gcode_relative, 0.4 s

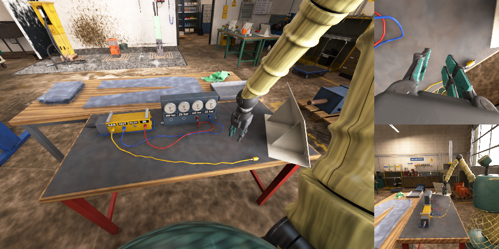R 529 -453 103, 6 -10 -99, -91 -42 -1, 37. Base. Head -20 41. Camera 130 -28 616, 71 -26 -65, -34 -94 0

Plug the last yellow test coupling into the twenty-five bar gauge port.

G91 G1 X-53.6 Y-13.1 Z-6.3 A1.2 B0.3 C-16.2 S41.5
